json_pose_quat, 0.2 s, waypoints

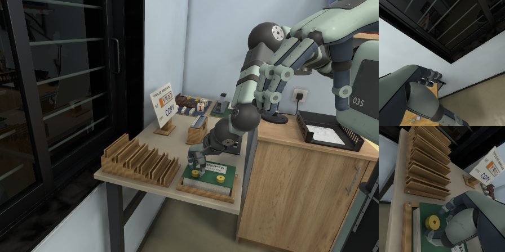R 511 -143 890, 1 0 -100, 40 -92 1, 21, tips 12 16 104, 13 63 105, 5 36 62, -9 34 55. L 493 243 1244, 0 0 -100, -100 0 0, 81, tips 13 10 103, 18 -89 104, 3 -89 105, -11 -90 102. Base. Camera 661 472 1315, -17 -90 -40, -98 15 8
{"right": {"position": [0.511, -0.143, 0.890], "rotation": [0.002, 0.979, 0.202, 0.003], "gripper": 0.021, "thumb": [0.012, 0.016, 0.104], "index": [0.013, 0.063, 0.105], "middle": [0.005, 0.036, 0.062], "ring": [-0.009, 0.034, 0.055]}, "left": {"position": [0.493, 0.243, 1.244], "rotation": [0.001, 0.707, -0.707, 0.000], "gripper": 0.081, "thumb": [0.013, 0.010, 0.103], "index": [0.018, -0.089, 0.104], "middle": [0.003, -0.089, 0.105], "ring": [-0.011, -0.090, 0.102]}, "base": [0.000, 0.000, 0.000]}

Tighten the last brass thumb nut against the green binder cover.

{"right": {"position": [0.508, -0.141, 0.902], "rotation": [0.002, 0.970, 0.244, 0.003], "thumb": [0.013, 0.016, 0.104], "middle": [0.005, 0.036, 0.063]}, "left": {"rotation": [0.000, 0.707, -0.707, 0.000]}}
